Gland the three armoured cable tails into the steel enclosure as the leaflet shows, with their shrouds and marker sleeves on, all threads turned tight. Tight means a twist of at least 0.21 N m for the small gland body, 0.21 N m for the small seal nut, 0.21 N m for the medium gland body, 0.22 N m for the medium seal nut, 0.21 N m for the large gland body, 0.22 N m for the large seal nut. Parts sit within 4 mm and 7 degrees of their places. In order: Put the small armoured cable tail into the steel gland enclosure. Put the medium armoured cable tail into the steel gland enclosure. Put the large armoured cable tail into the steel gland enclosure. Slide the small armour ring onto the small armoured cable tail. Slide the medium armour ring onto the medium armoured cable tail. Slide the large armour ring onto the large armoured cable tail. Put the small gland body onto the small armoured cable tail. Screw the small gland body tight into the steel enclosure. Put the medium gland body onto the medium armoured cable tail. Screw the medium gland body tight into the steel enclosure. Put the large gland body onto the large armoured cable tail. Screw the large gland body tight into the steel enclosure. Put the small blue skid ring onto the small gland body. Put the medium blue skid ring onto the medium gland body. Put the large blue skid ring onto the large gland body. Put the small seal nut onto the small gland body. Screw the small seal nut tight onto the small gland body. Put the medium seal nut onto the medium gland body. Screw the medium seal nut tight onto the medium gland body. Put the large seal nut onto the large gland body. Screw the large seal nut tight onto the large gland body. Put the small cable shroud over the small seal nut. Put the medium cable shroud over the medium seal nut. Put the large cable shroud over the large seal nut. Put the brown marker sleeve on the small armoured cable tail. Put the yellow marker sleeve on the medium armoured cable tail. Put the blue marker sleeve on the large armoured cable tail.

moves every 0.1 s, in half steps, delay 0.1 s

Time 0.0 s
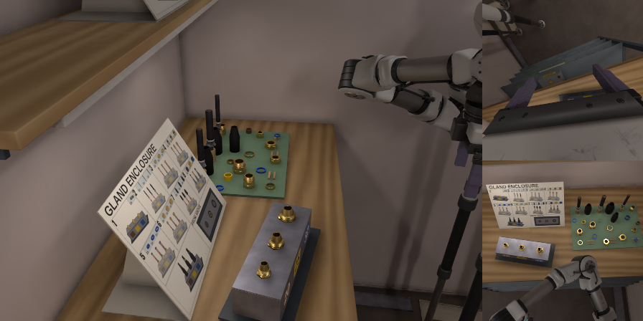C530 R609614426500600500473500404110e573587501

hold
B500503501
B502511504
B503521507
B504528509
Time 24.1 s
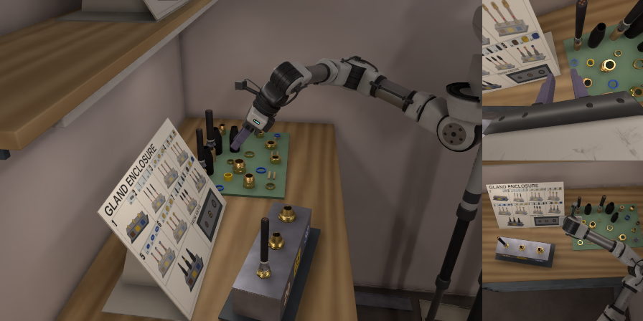C530 R493633506444582510518501598031e584604565

R439510576502504502500
R441516554
R450518527
R472512511
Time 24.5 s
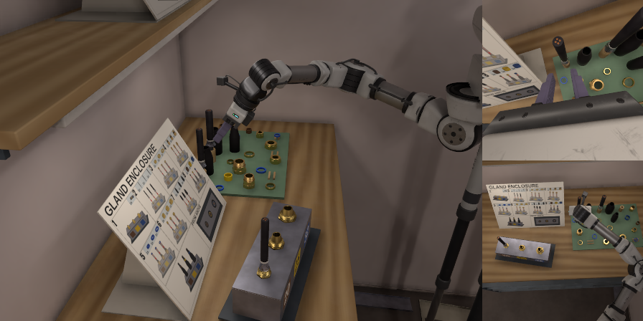C530 R481636520444582511519500598031e584607565

hold
hold
hold
R500500498
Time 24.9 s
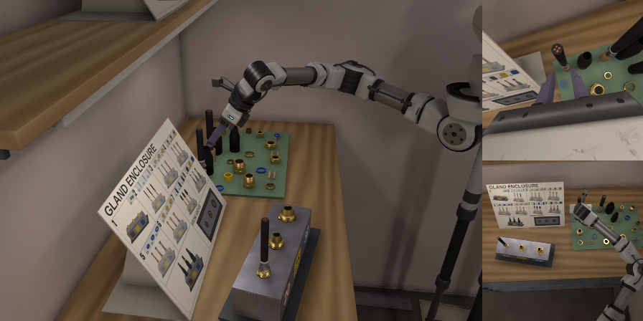C530 R478637520444582511520500598031e583608564

hold
hold
R500500500
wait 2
R488512502
R475526507
R467534508
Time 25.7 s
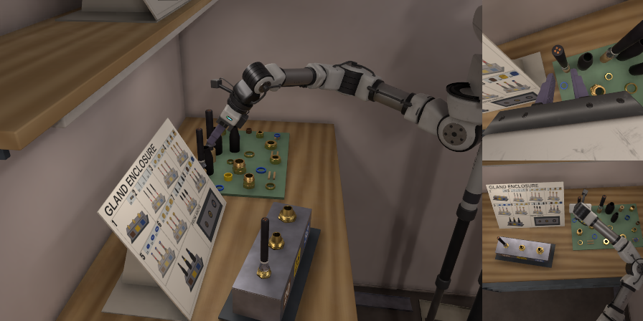C530 R477638521444582511519500598031e582608564

R463534509
R465528507
R467522508
R474514505
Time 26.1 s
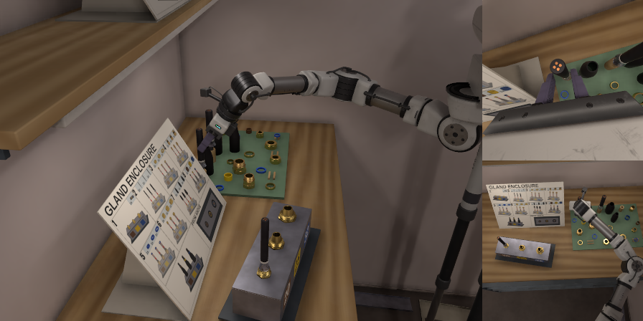C530 R469645522444582511520500598031e578612561

R485508505
R492502501
hold
hold
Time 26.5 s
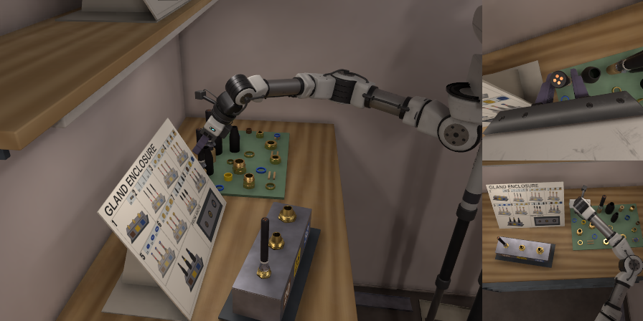C530 R466646523444582511520500598031e576613558

R500500500500500500469
hold
hold
hold
hold
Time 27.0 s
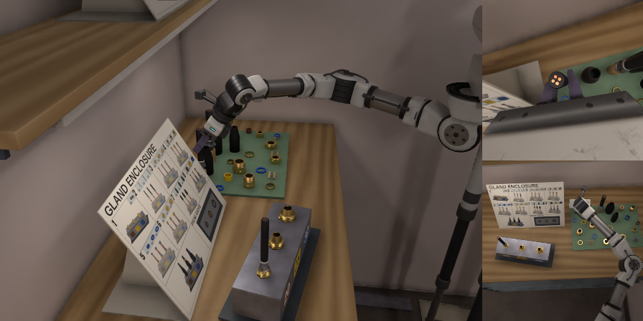C530 R466646523444582511520500598019e576613558

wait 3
R500478500
R500456498
R500438498
R504434497
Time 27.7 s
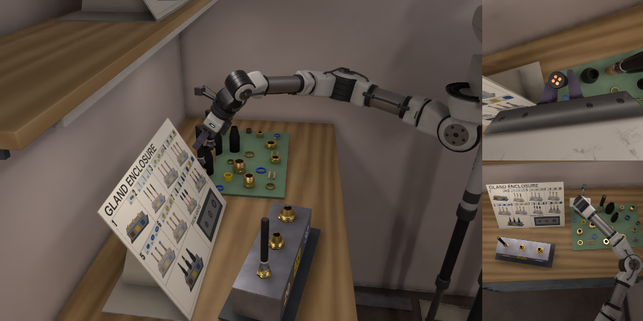C530 R466642523444582511519500598019e576611558

R516434489e504474497
R531434478
R544434463
R553436447500498500500
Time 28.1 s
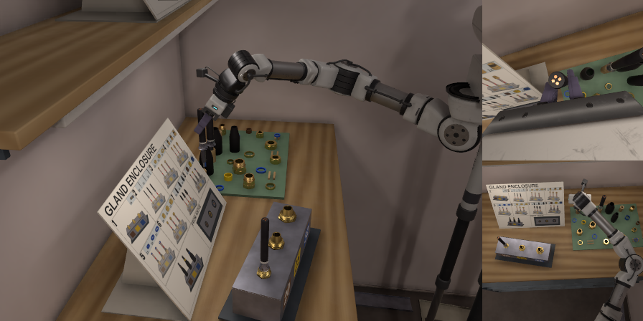C530 R469628521444582511519500598019e577604557

R555450433
R553462423500496500500
R549476414500496500500
R544486408500496498500
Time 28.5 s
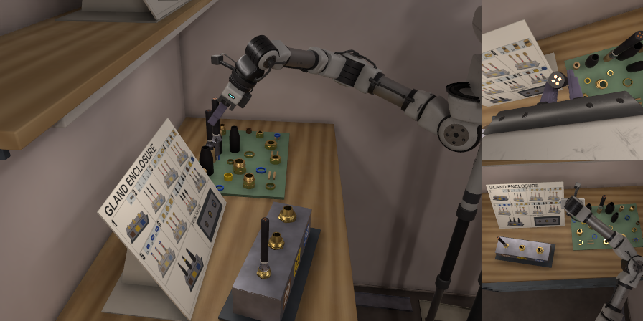C530 R481617507443582510518500598019e579597556

R541492405500496498500
R541492403500496500500
R541494405500494500500
R541494405500494500500
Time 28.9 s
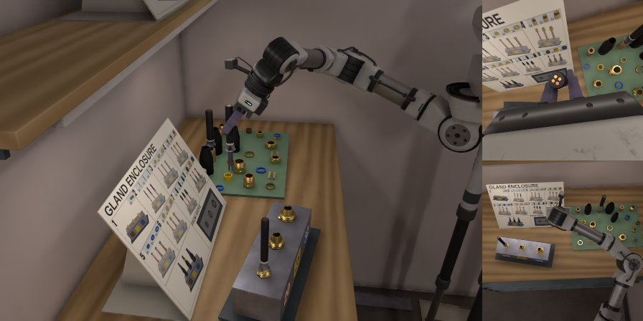C530 R490615487443582509515500599019e576593550

R540494405
R541494405500496500500
R541496405500494500500e476492447
R541498405
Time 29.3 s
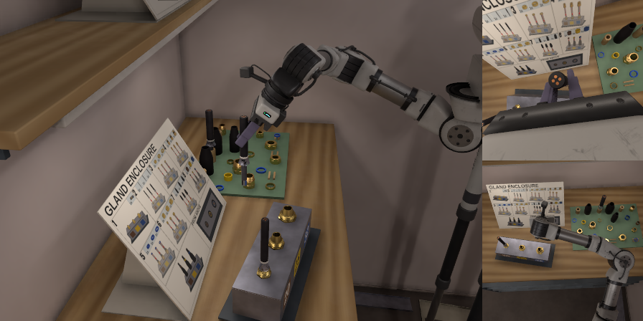C530 R499614467443582507511500599019e571589540

R540504405500496500500
R540508405500496500500
R540514407
R539518412498498500500
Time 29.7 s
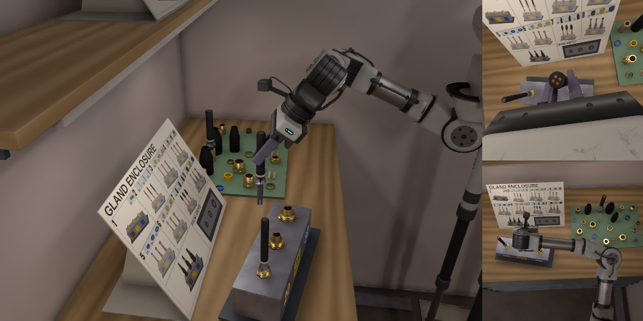C530 R508614447443582505508499600019e567588527

R531518425
R522516445
R513510471
hold
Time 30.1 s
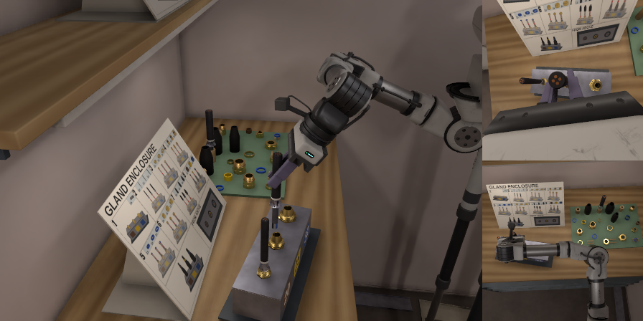C530 R515618431443582504507500600019e564587515

hold
R500498500
hold
hold
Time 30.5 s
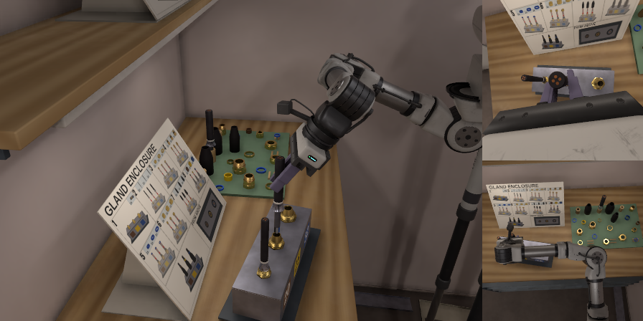C530 R516619430443582504507500600019e564588514

hold
R500504500
R500508500
R500512500
R500512500
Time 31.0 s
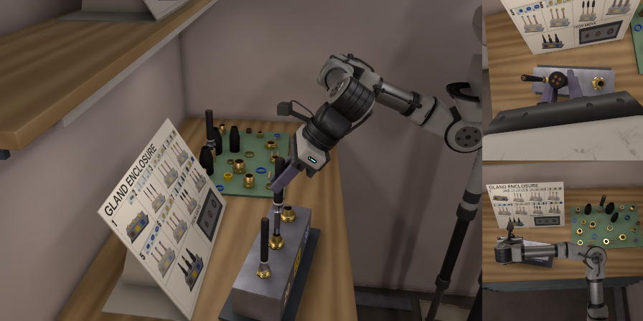C530 R516620430443582504507500600019e564588514

R500512500
R500510500
R500510500
R498512500502500498500
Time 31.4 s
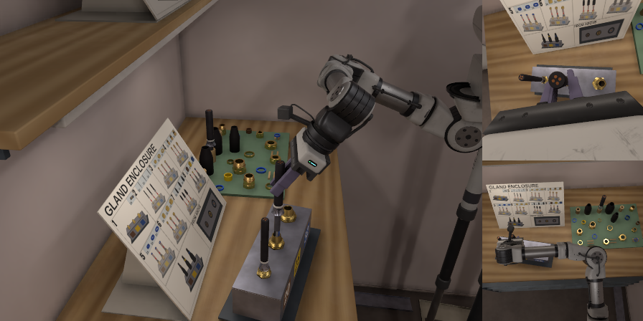C530 R516621430442582504507500600019e563589514

hold
hold
R496508501
R494504501
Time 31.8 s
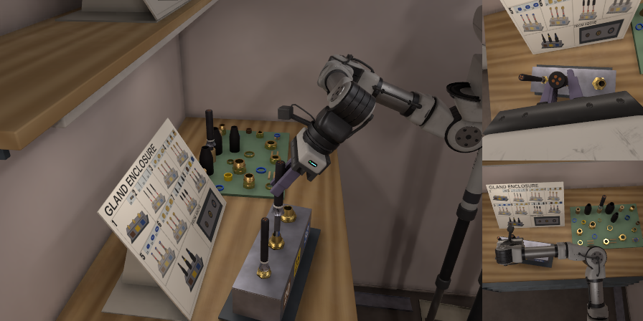C530 R516621429442582504507500600019e563589514

R496504499
R497504496
R501504496
R504504497
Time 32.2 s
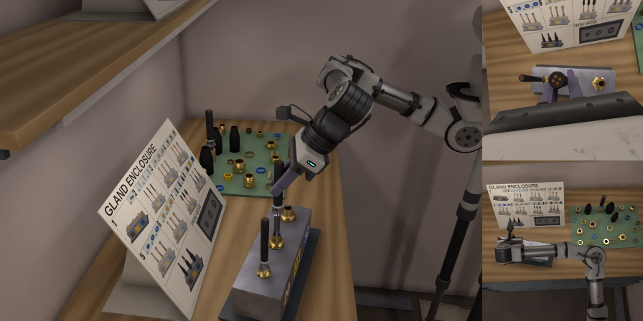C530 R515621429443582505507499600019e563589513

R504504499
R504504501
R505504503
R503504506
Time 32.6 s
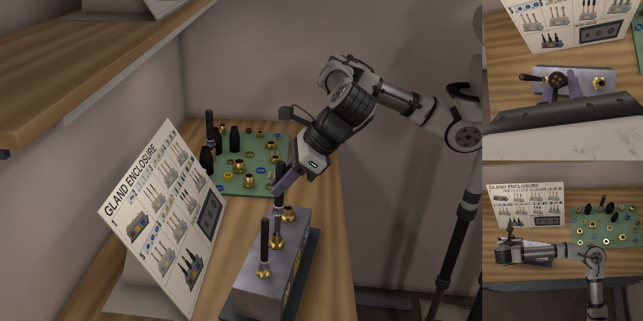C530 R516621429442581505507500600019e564588514

R501504506
R497504507
R494504503
R492504501
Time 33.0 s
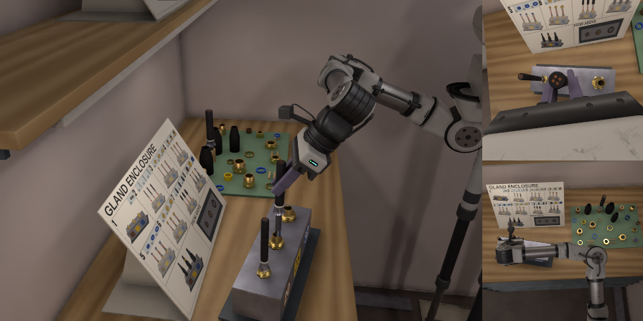C530 R516621430443582504507500600019e564589515

R492504499
R493502495
R499498494
R501498492
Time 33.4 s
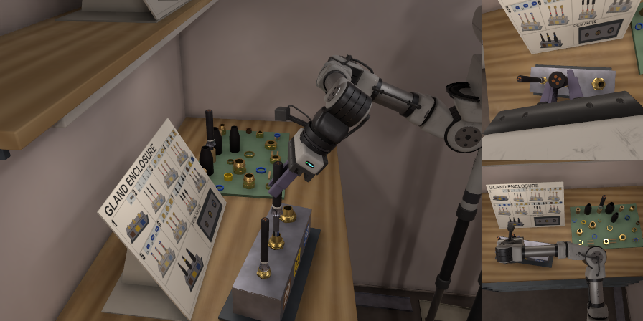C530 R515622430444583505507499600019e563589514

R503500493
R505500493
R508500497
R510500498
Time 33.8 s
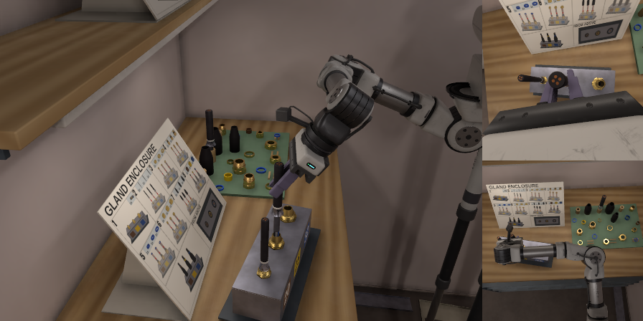C530 R515622429443582506508498600019e563588513

R507500503
R505500505
R499502506
R497502507
